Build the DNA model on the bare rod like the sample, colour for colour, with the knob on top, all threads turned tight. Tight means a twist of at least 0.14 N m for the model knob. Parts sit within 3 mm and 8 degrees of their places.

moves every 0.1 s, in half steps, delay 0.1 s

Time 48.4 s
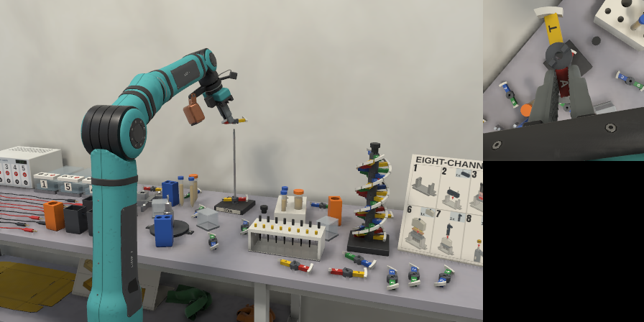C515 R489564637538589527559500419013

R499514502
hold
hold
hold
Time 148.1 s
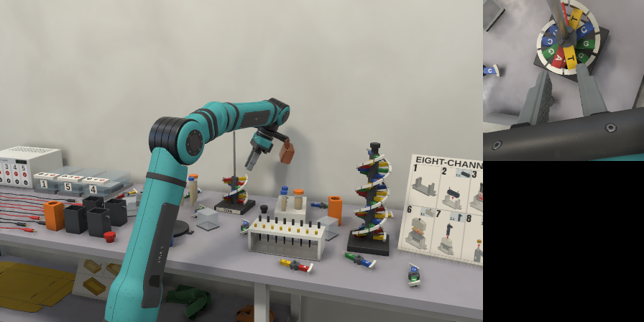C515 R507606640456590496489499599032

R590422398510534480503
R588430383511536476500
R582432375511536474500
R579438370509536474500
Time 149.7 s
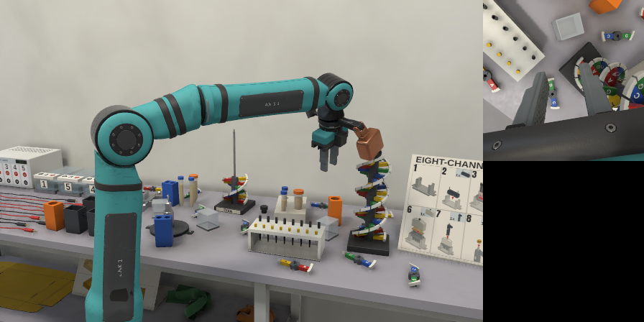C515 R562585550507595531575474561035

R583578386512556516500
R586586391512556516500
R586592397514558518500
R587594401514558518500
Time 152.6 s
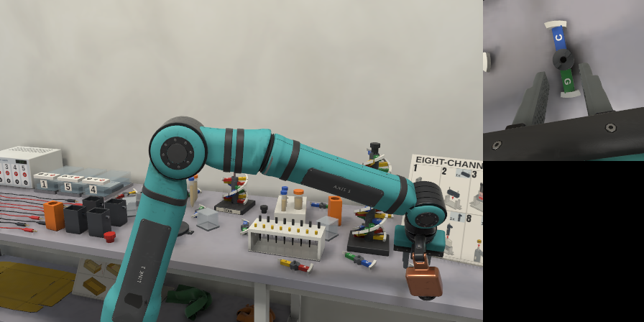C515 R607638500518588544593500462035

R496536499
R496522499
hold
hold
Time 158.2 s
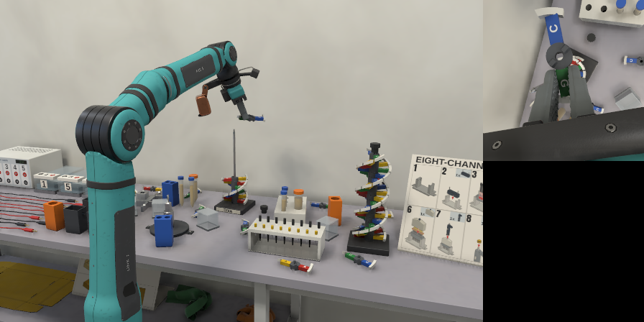C515 R501557624533589531527523406013

R440522567476424475500
R453532551481440478500
R465538536486456484500
R480534519492476492500
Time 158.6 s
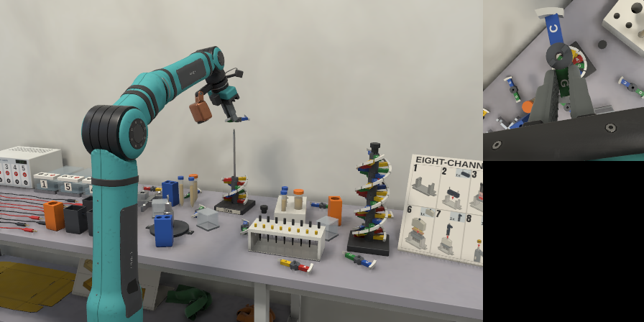C515 R491562636533589533566503425013

R492524506
R499514498
hold
hold
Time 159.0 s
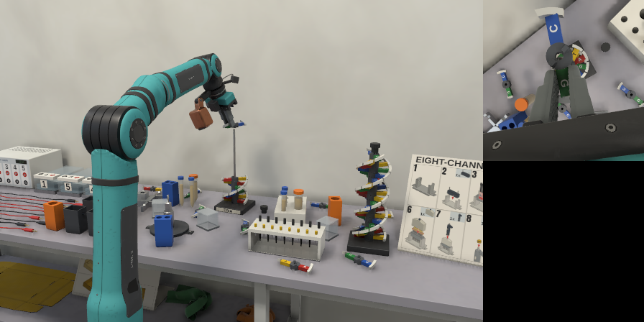C515 R489567638532589533572500430013

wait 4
R501496496
R502498494
hold
R501498496
hold
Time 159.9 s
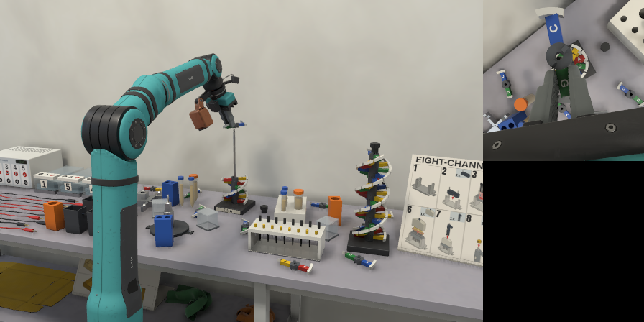C515 R490567637532589533572500430013

hold
R499500498
R498502499
R496506501
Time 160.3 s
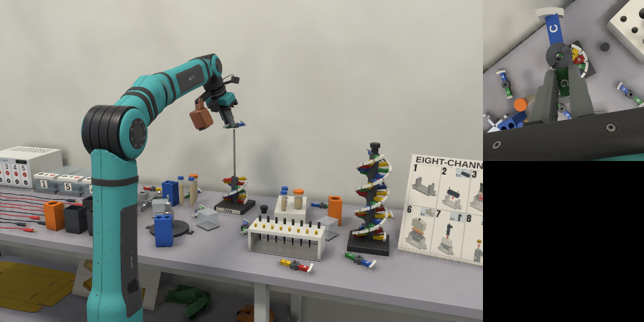C515 R490567637532589533572500430013

R496510501
R496512501
R499512498
R501512498
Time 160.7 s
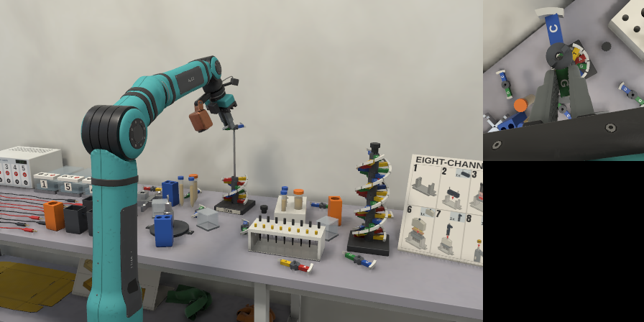C515 R489569638532589533572500430013

R501510498
R499510498
R499510498
hold
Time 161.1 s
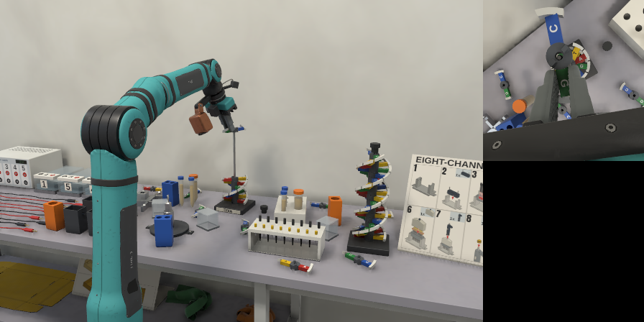C515 R489571638532589533572500430013

hold
R499502498
R499500498
hold
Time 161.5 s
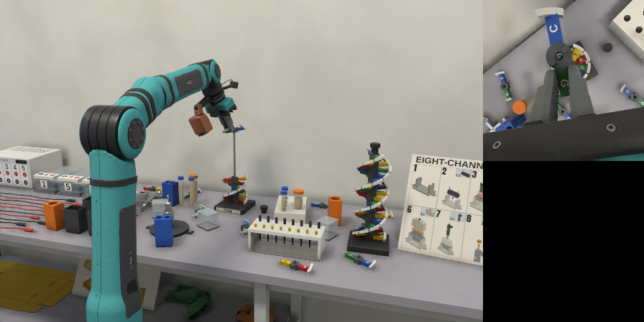C515 R489571638533588534572500430013

R499502498
R499504496
R499506496
hold
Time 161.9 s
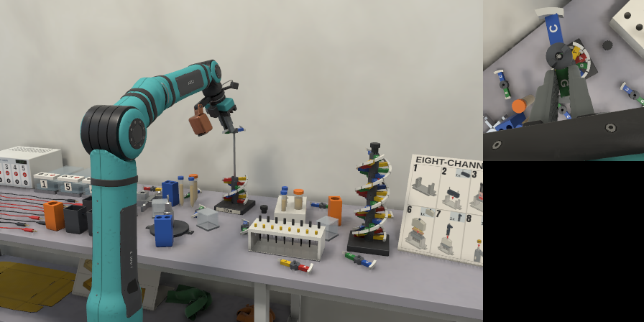C515 R489572638532589533572500430013

hold
hold
R499500498
R501504498
R501504498
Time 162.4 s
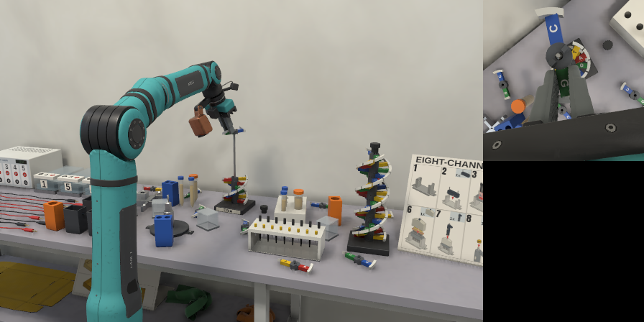C515 R489573638532589533572500430013

hold
hold
hold
R499510496
R499524496
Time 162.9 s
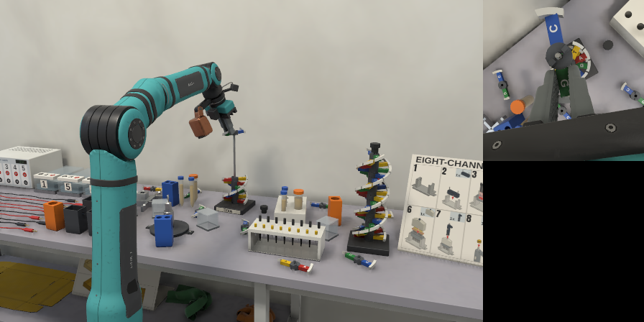C515 R489574638532589533572500430013

R501550496
R501574498
R501598498
R499614498
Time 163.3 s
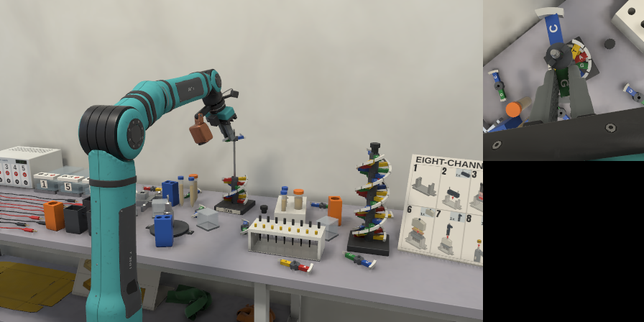C515 R489581638532589533572500430013

R499620496
R499618496
R499602496
R499582498
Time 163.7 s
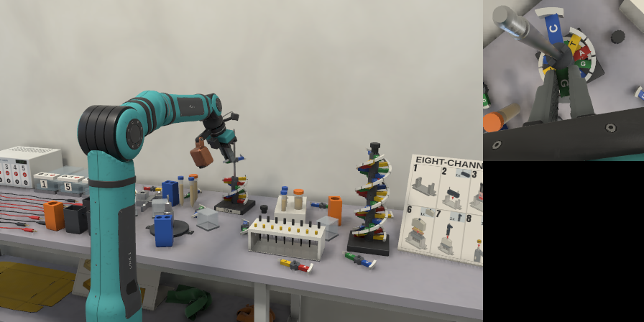C515 R489605638532589533572500430013

R499554498500502500500
R501532498
R501514496
hold
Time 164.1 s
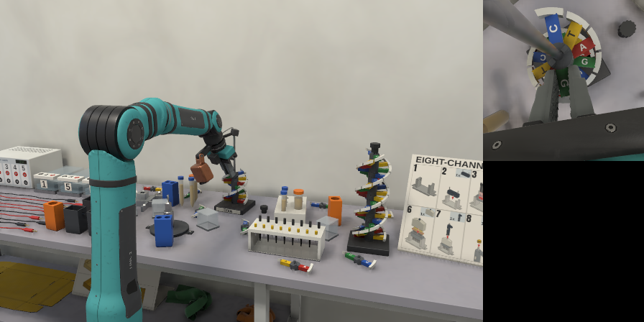C515 R489614638533589533571500430013

hold
hold
R501498498500500500500
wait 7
R501498498500500500513
hold
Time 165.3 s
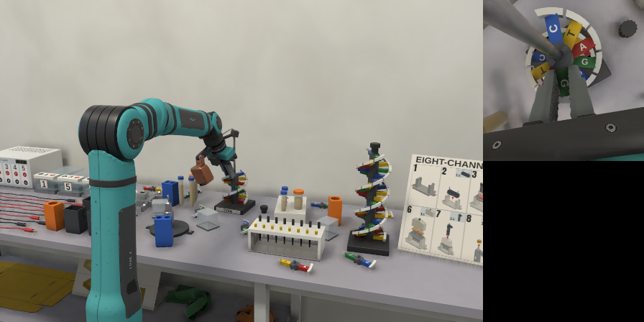C515 R489615638533588534571500430013

hold
hold
R499494496
R496486493
R491474487499502502500
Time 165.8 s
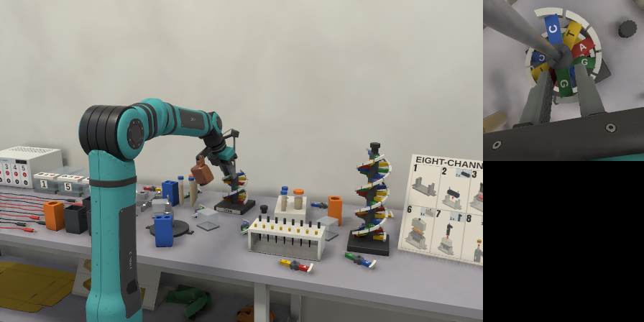C515 R489615638533588533571500430026

R488454474501508502500
R490438460502516507503
R502428440509532513500
R517430424511550520503
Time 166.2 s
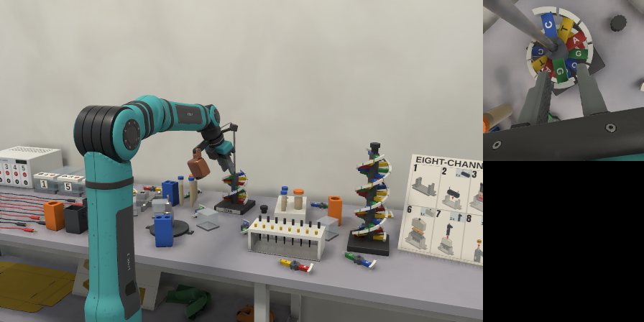C515 R487607633533589532567502426029

R537438411518568526500
R552448402519580530503
R562458401523588531500
R567464400523590531500
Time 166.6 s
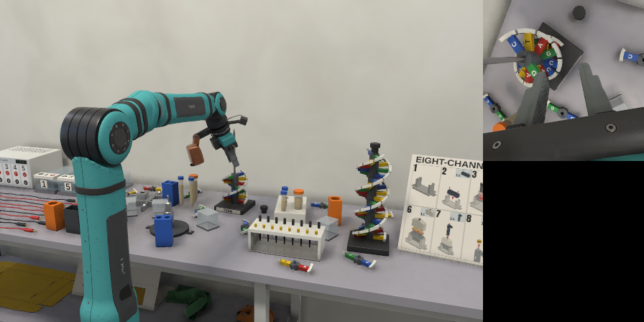C515 R495596616530591528523521405035

R571468401523590531500
R572470402523588531500
R574474402523588531500
R575474400525590530500
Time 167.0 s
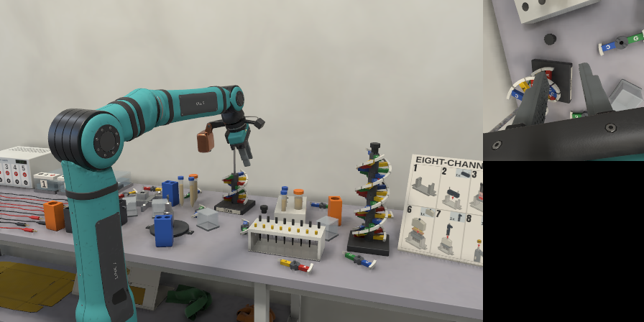C515 R508591599527593525466534412035

R575476400525590530500
R577476401525590530500
R579478401523590529500
R579480401524590527500
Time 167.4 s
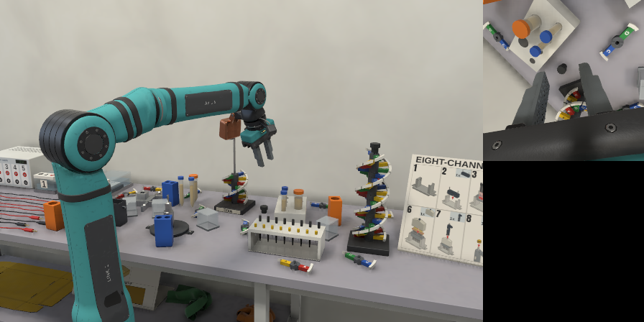C515 R519587584524594526425535444035

R579482401524590527500
R576484403526588528500
R578484403526588528500
R578488403524590527500
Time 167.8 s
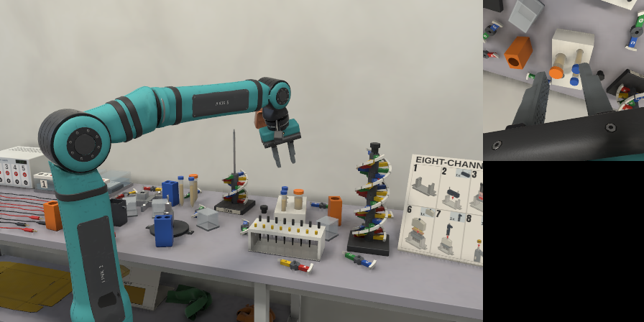C515 R533585567521594528403523497035

R578492405522590527500
R575498407521590529500
R574504410521590529500
R574510412521590531500
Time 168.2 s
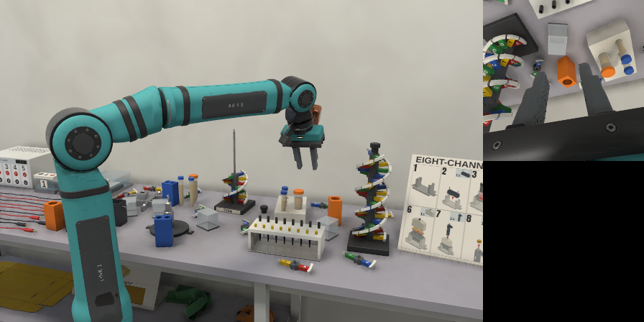C515 R548584548520593530418500557035

R572520418520588532500
R571530424518588534500
R567544431514586539500
R564558439511586542500
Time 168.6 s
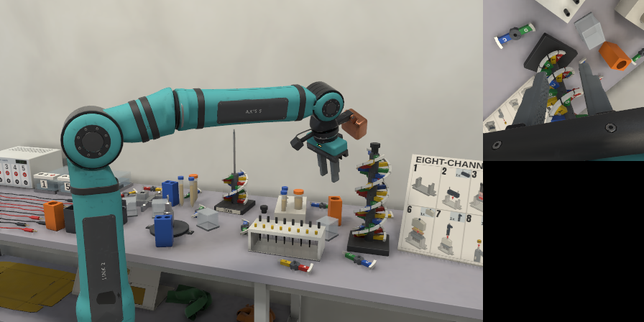C515 R561589534517593531461477589035

R560572448510584546500
R557584458507582550500
R552596469504578555500
R548606478501576558500
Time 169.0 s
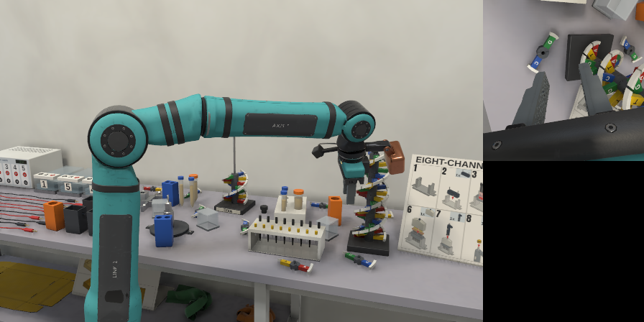C515 R571601527506595531511468594035

R544612485498574562500
R538612490498572562500
R533604492496566559500
R528590497496556551500
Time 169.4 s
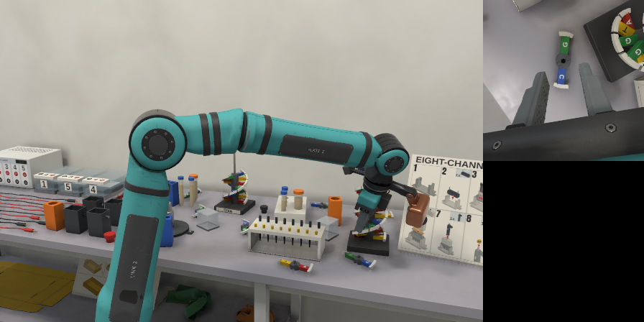C515 R579621524485593533560482578035

R519564499498540539500
R511540499498526524500
R502518499499514512500
hold
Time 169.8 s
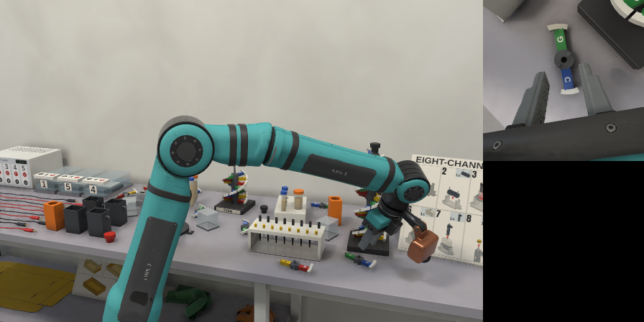C515 R582632524472589537580500560035

hold
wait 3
R498498501
R497498503
hold
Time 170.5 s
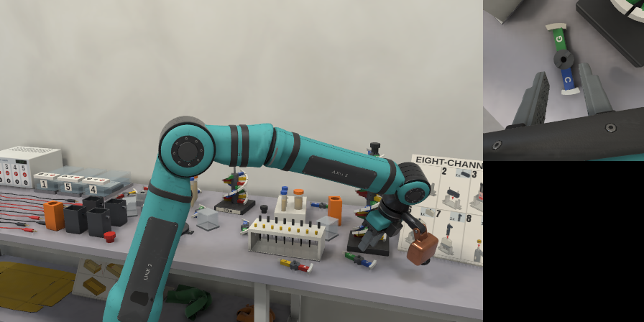C515 R582633524472589537580500559035

hold
R496496499
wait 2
R498502499
R498508499
R498522499
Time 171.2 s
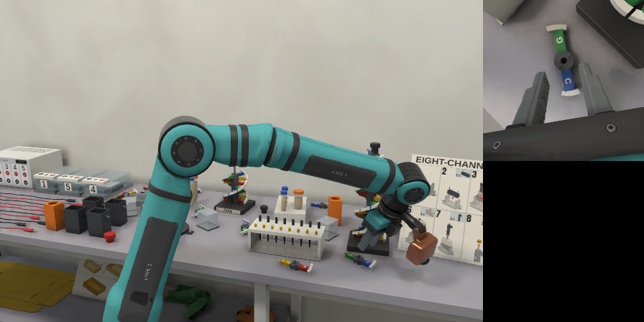C515 R582633524472589537580500559035

R499536498
R497548497
R497550497
R496540499
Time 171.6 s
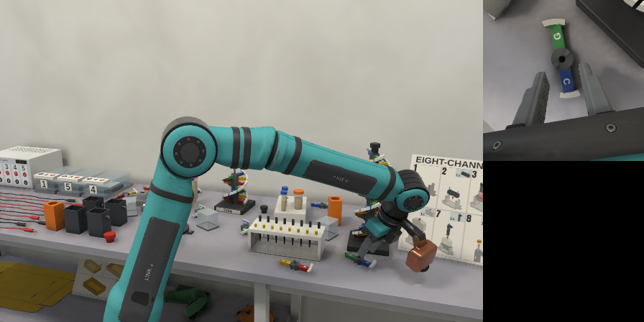C515 R582639524472589537580500559035

R498526499
R498512499
hold
hold
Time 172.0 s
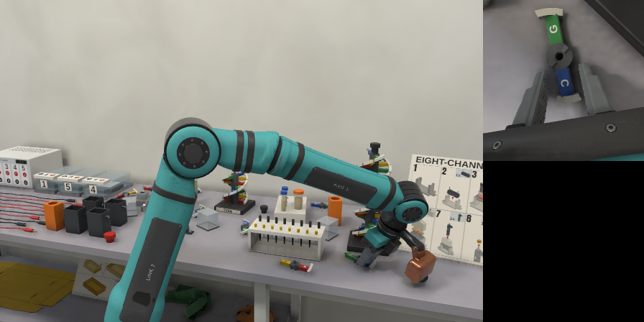C515 R582645524472589537580500559035

hold
R498498499500500500465
hold
hold
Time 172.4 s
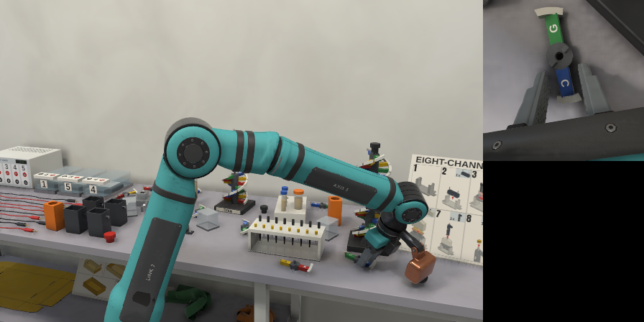C515 R582645524472589537580500559014

hold
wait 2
R498486499
R498474499
R496448501499500498500
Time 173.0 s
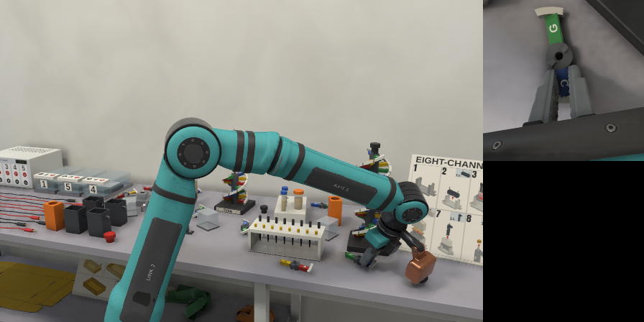C515 R582645524472588537580500559013

R493426504497504495500
R484398512495510488500
R472382519492516483500
R454374533489522480500
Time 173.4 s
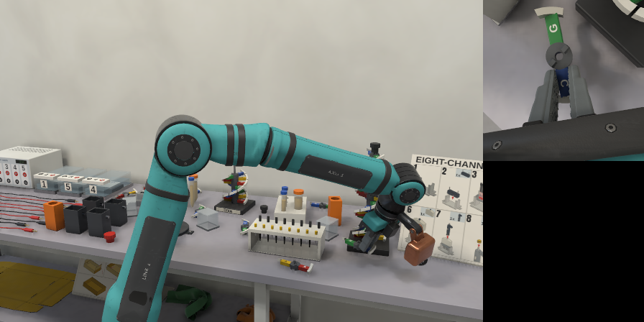C515 R580629525479591536583497556013

R437376547489524480500
R422388566489524487500
R414400580493520494500
R409416597495518503500
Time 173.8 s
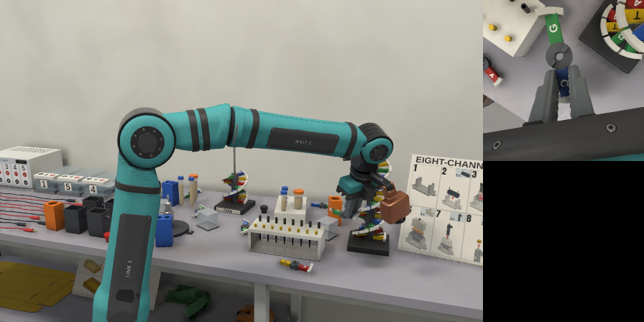C515 R568609536492595531590493543013

R410426608497514510500
R412432619500512515500
R414434626502512515500
R415436628504514516500
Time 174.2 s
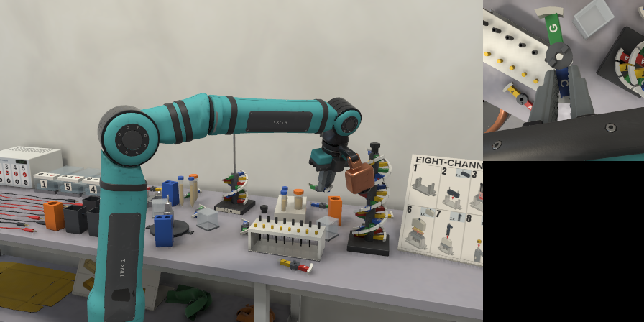C515 R555598553490595531593498536013

R415438630505516514500
R415436628507516512500
R413436630508516508500
R414434626509518506500
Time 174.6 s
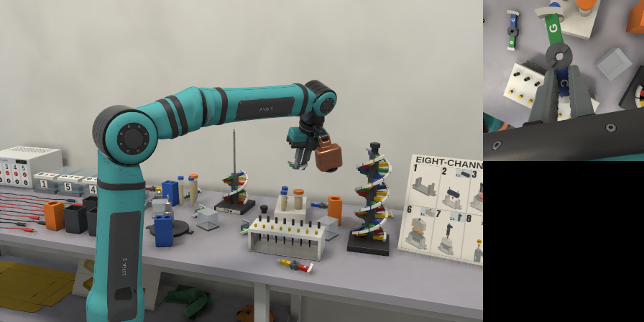C515 R541587575486593534596505527013

R412434625509520505500
R411432623510522503500
R407432620510522501500
R406430617511522499500
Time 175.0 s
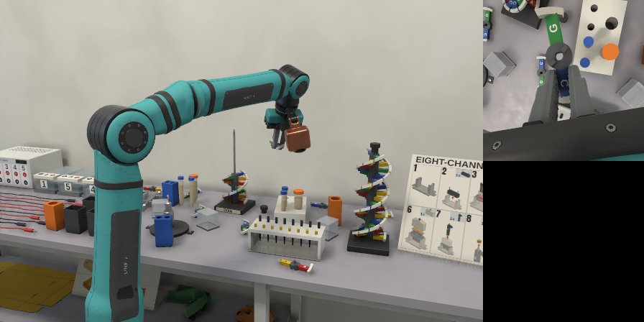C515 R526576597489591539599506515013

R404432615509524498500
R402436614509524498500
R402446614507524496500
R405464607505522495500
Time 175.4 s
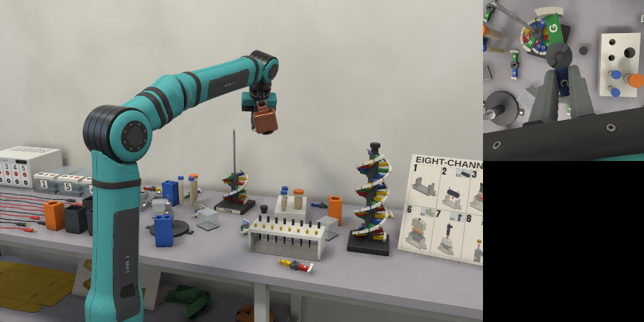C515 R509564617496589545600504500013

R410484596504522495500
R428510576501518496500
R446526554501512496500
R471530529501506498500
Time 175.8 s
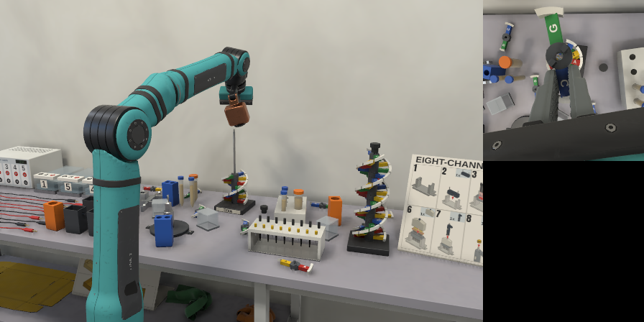C515 R495562634505589546599501488013

R487526511
hold
hold
R501500496
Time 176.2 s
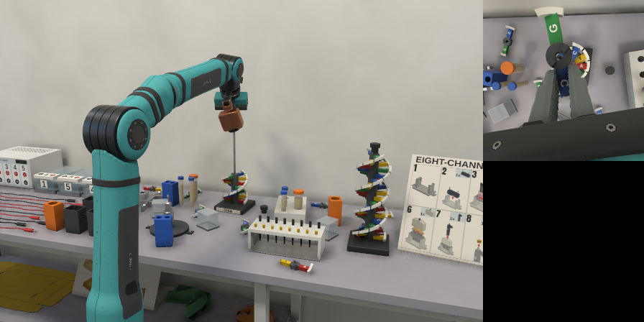C515 R492567636506589546599500486013

hold
hold
R499498498
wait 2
R499498496
hold
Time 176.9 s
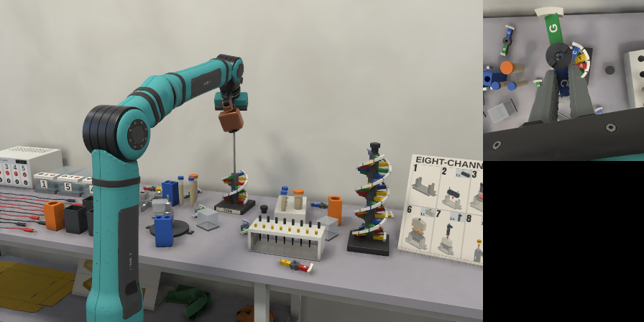C515 R492567636506589546599500486013

hold
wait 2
R501500498
R498504499
R498508501
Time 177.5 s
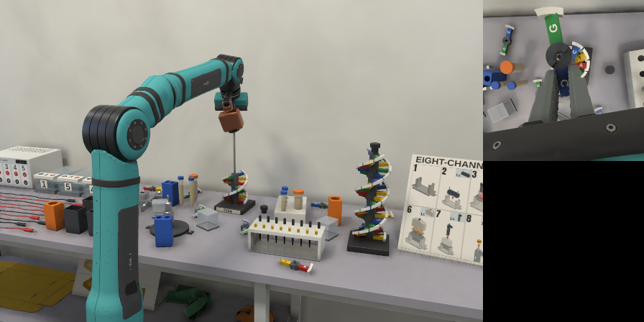C515 R492567636506589546599500486013

R498510501
R498510499
R501510498
R499510498
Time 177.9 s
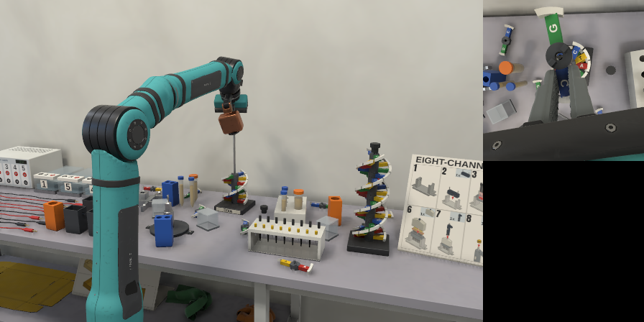C515 R492570637506589546599500486013

R501512498
R499512498
R499510498
hold
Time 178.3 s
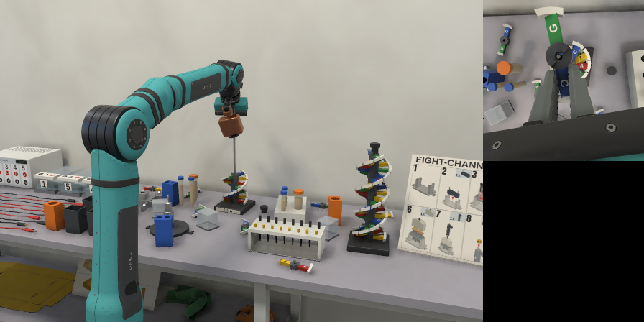C515 R492572637506589546599500486013

hold
hold
R501502498
R501506498
hold
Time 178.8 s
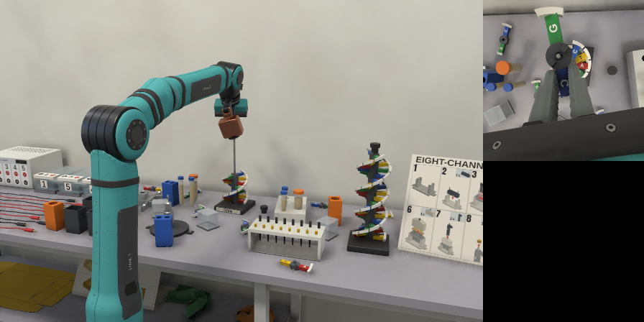C515 R492573637506589546599500486013

hold
hold
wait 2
R499510498
R499524498
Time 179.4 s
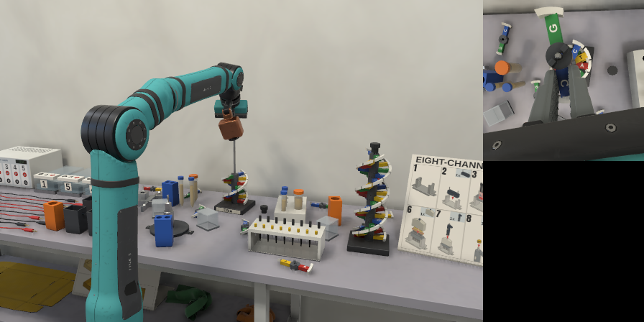C515 R492574637506589546599500486013

R499550498500502500500
R499570496
R499594496
R499608498
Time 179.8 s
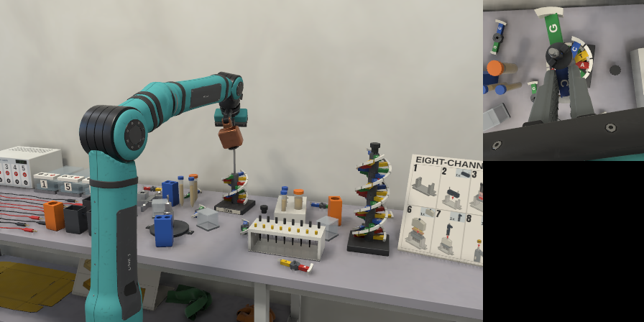C515 R492586637506589546599500485013

R499612498
R499606498
R499590496
R499570496
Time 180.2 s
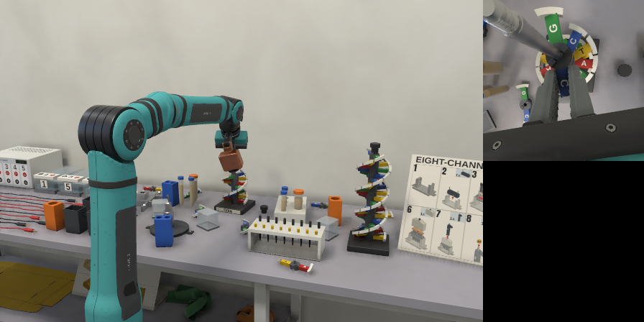C515 R492605637507589546599500485013

R501546498
R501526498
hold
hold
